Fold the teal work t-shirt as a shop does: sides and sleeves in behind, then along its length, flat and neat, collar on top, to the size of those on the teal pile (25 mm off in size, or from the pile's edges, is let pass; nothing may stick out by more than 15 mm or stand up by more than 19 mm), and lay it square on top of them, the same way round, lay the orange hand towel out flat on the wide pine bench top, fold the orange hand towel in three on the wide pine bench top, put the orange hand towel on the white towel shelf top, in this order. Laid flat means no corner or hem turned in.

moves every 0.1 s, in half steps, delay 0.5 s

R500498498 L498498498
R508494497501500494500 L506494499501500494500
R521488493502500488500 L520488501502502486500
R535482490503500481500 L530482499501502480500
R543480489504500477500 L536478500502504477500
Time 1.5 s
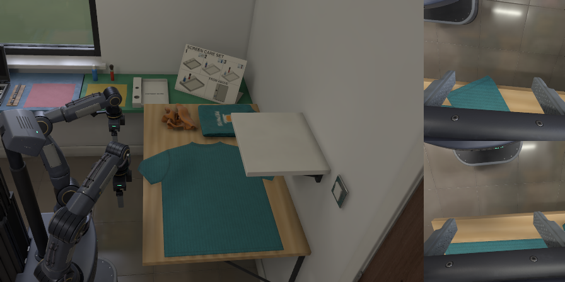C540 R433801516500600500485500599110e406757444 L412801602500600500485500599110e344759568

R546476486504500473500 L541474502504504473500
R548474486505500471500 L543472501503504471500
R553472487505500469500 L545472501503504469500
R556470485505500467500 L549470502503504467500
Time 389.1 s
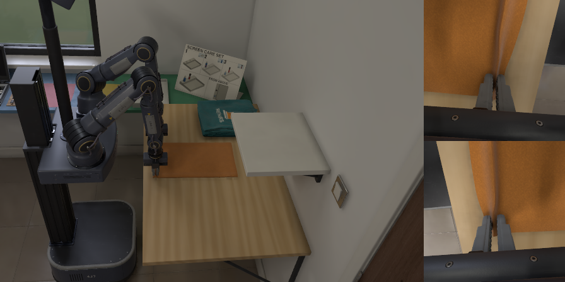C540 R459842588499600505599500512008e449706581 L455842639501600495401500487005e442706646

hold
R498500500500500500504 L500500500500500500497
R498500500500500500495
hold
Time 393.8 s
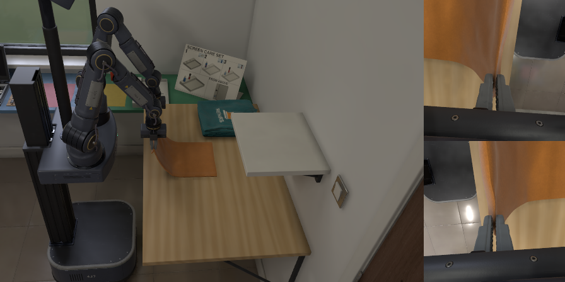C540 R458800588499600505599500512004e413679572 L453800640501600494401500487004e406679650

R529554503 L529554503
R521552503 L521550503
R514546502 L514544502
R511540502 L508540501
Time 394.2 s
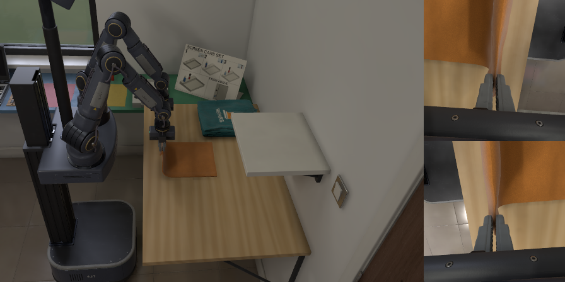C540 R469805590499600505599500513004e425685577 L464805641501600495401500487004e418685647

R508540501 L508540501
R506538499 L508538501
R506536499 L506538499
R502534502 L502534502
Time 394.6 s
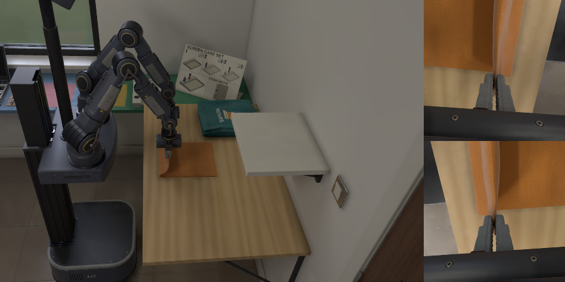C540 R475817590499600505599500513004e435693581 L470817642501600495401500487004e429692646

R502532500 L502532502
R500528500 L500528500
R500524500 L500524498
R498514500 L498514500
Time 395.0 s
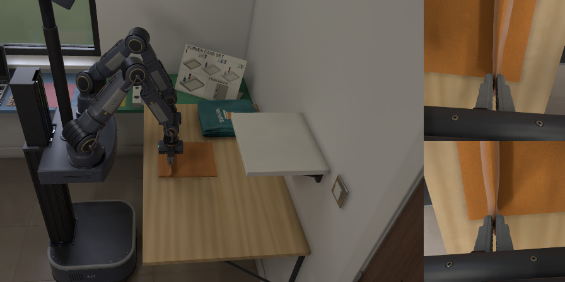C540 R477826591499600505599500513004e442699582 L472826642501600495401500487004e436699646

R498504500 L498504500
hold
hold
hold
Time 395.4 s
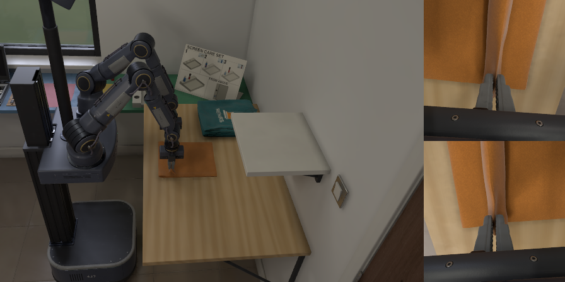C540 R477833591499600505599500513004e446704583 L472833642501600494401500487004e440703646

hold
hold
R500498500 L500498500
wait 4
R494482499 L494482499
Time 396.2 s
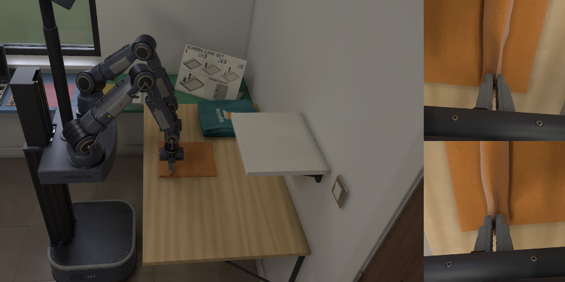C540 R478835591499600505599500512004e447704583 L473835642501600494401500487004e441704646

R489464498 L489464498
R486456498 L483456497
R481460497 L481460497e472470504
R479464497 L479464497e472474504
R477466496 L477466496e472474501
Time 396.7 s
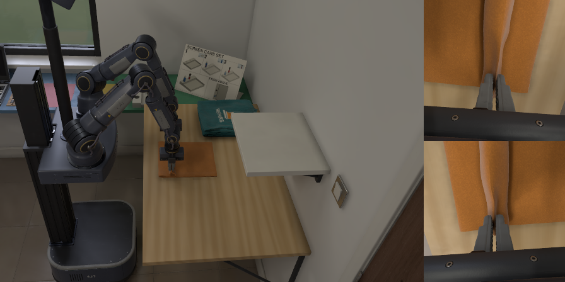C540 R477833591499600505599500512004e446703583 L473833642501600494401500487004e440703646

R471468495500500502500 L469468497500502502500e472474501
R465468496499500506500 L465468496501502504500e472476501
R459472495499500506500 L459472495501500506500
R454476493499498506500 L454476493499500506500
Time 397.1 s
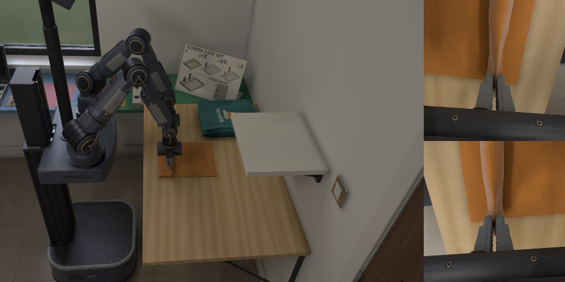C540 R475826590500600505599500512004e441698582 L469826641501600494401501487004e435697646

R452486494499498506500 L452486494499500506500
R450494494499500508500 L452496494499500508500
R450506494499500508500 L450508494499500508500
R450516494497500509500 L448516492500500510500
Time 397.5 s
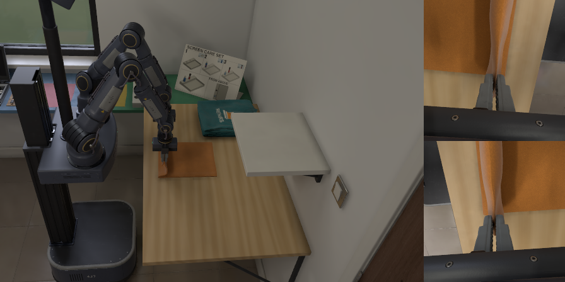C540 R467818589497600505599503512004e432690580 L462818640499600495401498488004e426690646

R455524495498500511500 L454522493498502511500
R461526496500500510500 L463526496497502509500
R471530497499500508500 L471532497499500508500
R479534495 L479534497
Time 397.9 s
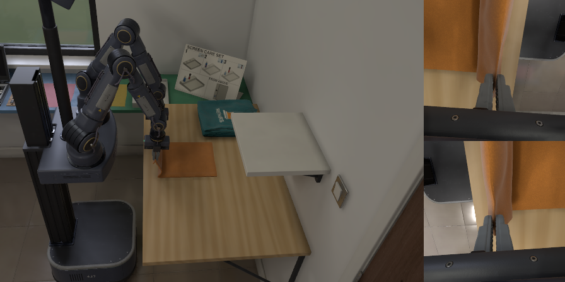C540 R456817588491600504599508513004e429687579 L451817639493600494401493488004e423687646

R485532496501500504500 L486530498499500504500
R489526498501500504500 L489524498499500504500
R498512500 L498512498
R506494501 L506496501500500498500
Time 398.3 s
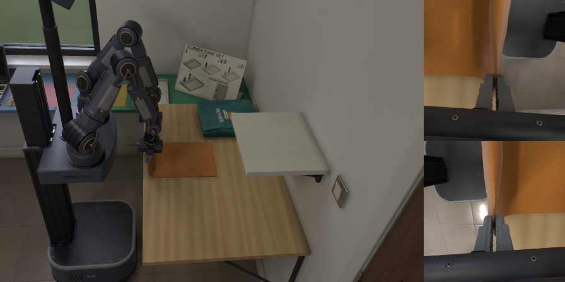C540 R448823587485599503598515513004e433691580 L443823638486599493402486488004e427691646

R514482502500500498500 L514482502
R523478502499500496500 L521478503502500498500
R527480504 L527480504502500498500
R529484503500500498500 L529482503500500498500
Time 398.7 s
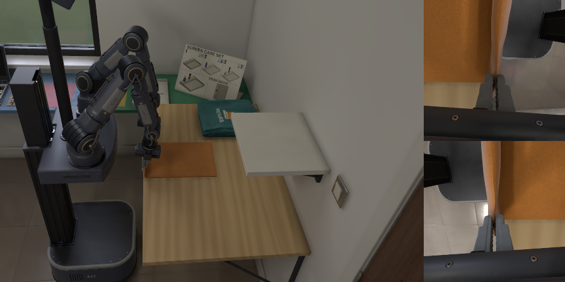C540 R447829587482598503598517513004e438695581 L441829638484598493402483488004e432695646

R529490503 L531488503
R529494503 L529496503
R533498503500500502500 L531500505500500502500
R533500505501500504500 L533498505501500504500
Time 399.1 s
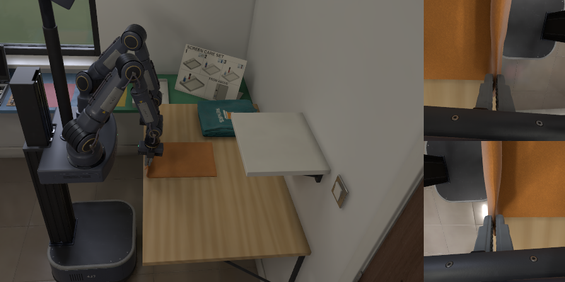C540 R451825587484599503598515513004e435693581 L446825638486599493402485488004e429693646

R533500505501500504500 L533498505499500504500
R531500503499500504500 L531500505499500504500
R529506503499498506500 L531506503499500506500
R531512505499498508500 L531512503499502508500
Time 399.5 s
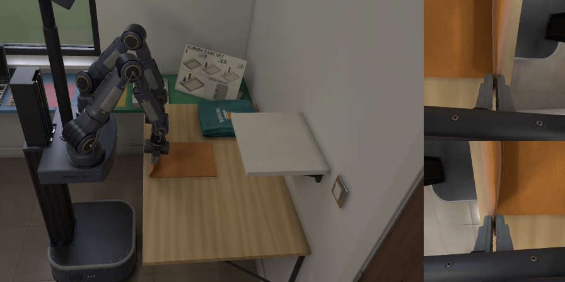C540 R458823588484599503598515513004e436694582 L453823639486599493402485488004e431693646

R529518503500500510500 L529518503500502510500
R527520502500500510500 L527522504499500508500
R525522504499500508500 L525522502497500509500
R521522503499500508500 L521522503497500509500
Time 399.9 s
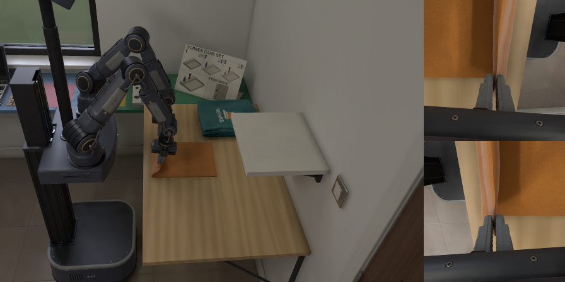C540 R466824589480598502597519514004e440697583 L461824640482598492402481488004e435697646

R518522501499500508500 L519520503499500508500
R518522501499500508500 L516520501499500508500
R516520501499500508500 L516520501499500508500
R512520502499498508500 L514522502499500508500
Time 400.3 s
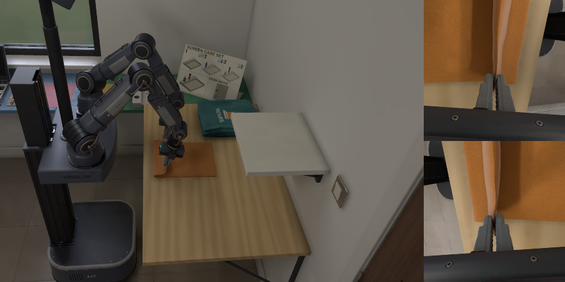C540 R472829590473596502596526514004e447705584 L467829641475596492404474489004e441705647

R511522502499498508500 L512522500499500508500
R509522503499500508500 L508522501499500508500
R506512499
L500502500
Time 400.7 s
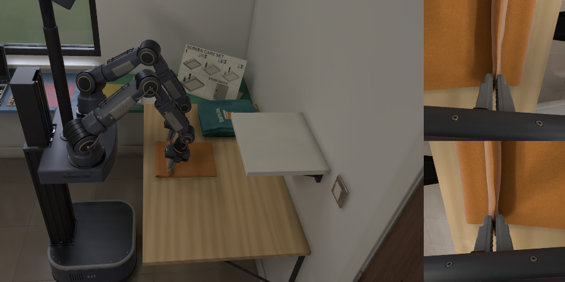C540 R477834591467594501594532513004e453713585 L472833642469595491406468490004e447712647

hold
hold
R498500500498500500514 L498500500500500500514
hold
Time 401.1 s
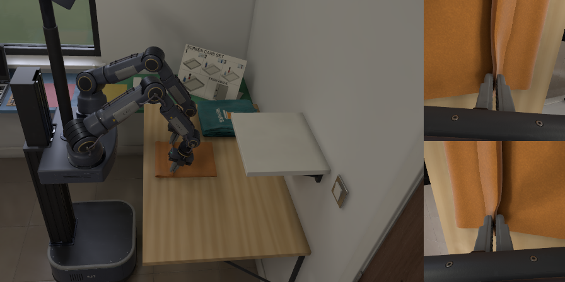C540 R479838591462592501592538514004e456719585 L474838642464593491408463490004e450719647

hold
hold
hold
hold
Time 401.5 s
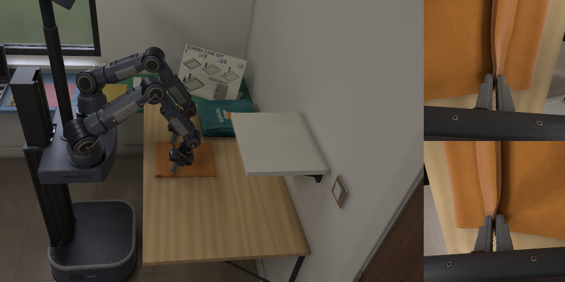C540 R479838591462593500592537513004e456719586 L474838642464593491408463490004e450719647

hold
hold
R500498500500500500516 L500498498500500500516
R502498500502500498500 L502498500500500498500
